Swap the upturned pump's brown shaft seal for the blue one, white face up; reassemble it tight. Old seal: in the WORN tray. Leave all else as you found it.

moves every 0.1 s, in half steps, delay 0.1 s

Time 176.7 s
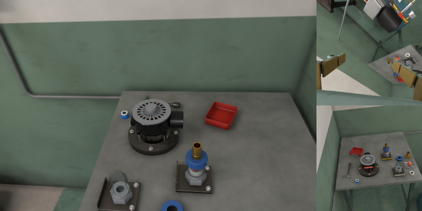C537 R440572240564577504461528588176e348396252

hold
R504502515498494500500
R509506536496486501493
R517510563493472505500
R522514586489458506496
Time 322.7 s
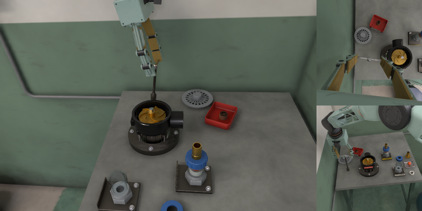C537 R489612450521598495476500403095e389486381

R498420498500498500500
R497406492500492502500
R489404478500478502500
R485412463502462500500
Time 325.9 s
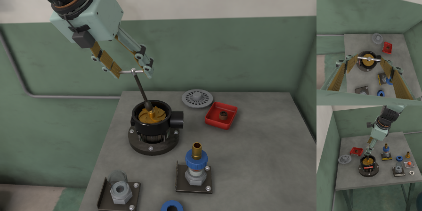C537 R476591403532588536591482463095e380429336

R502500500
R504498501
R510498501
R516498502
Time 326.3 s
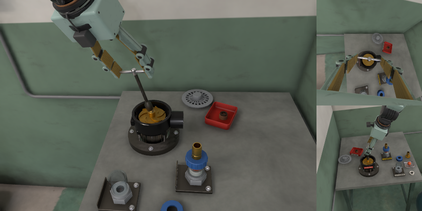C537 R477591403531588536591483463095e380429336

R518498505501500504500
R518496503499500508500
R520496505499500508500
R518496505499500508500
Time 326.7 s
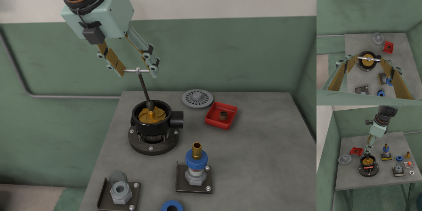C537 R480591404524590535593489464095e384433335

R512500502
R504504501
R506506503500502500500
R512506504497500506500
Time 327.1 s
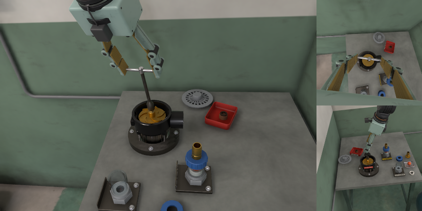C537 R482591404522591535593492463095e386435335

R518506503497500510500
R514504502499500508500
R514506504499502508500
R514506504497502508500
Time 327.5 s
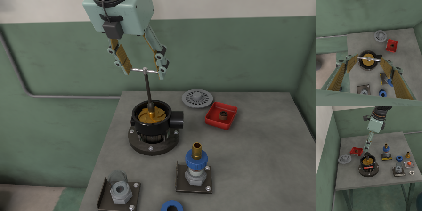C537 R485592404514593534593499464095e389439335

R508502501499500506500
hold
hold
hold
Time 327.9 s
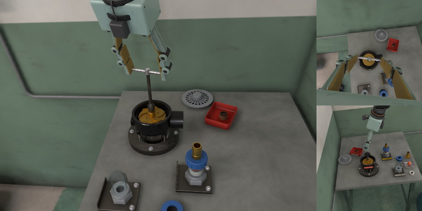C537 R486592405511594533593502463095e392442336

R500500502
hold
hold
hold
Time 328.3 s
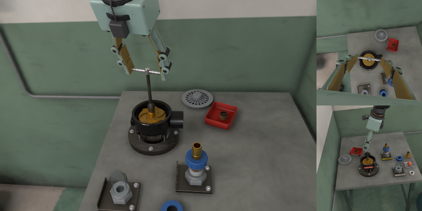C537 R486592405511594533593502463095e392442336

R500500500500500500521
hold
hold
hold
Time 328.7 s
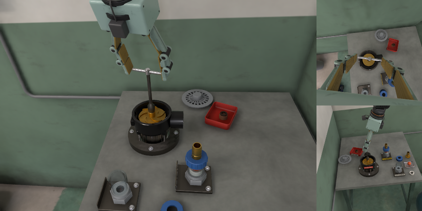C537 R486592405511594532593502463108e392442336

hold
hold
R500500500498494500500
R500500500494486499500
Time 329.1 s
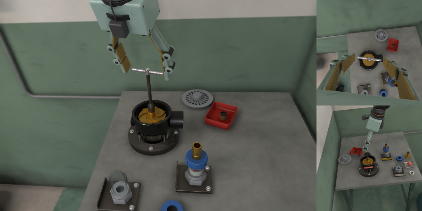C537 R486592405511594532594502465116e392442336

R502500502488476496500
R501500504483464493500
R501500504479456493500
R501500506475450494500
